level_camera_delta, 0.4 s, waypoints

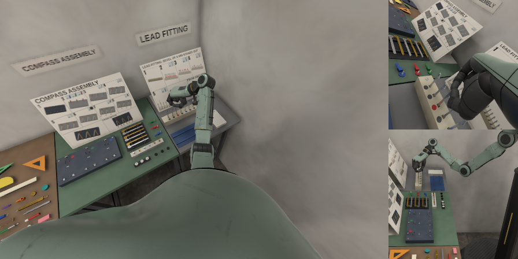R -115 626 590, -23 97 4, -92 -23 31, 0, tips 21 50 127, 26 62 129, 8 54 76, -13 51 67. Base. Head 14 56. Camera 1531, 0 83 56, 100 0 0

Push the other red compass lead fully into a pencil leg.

R499513501500500500501t505521487i504481487m500500500r500500500 B500500500
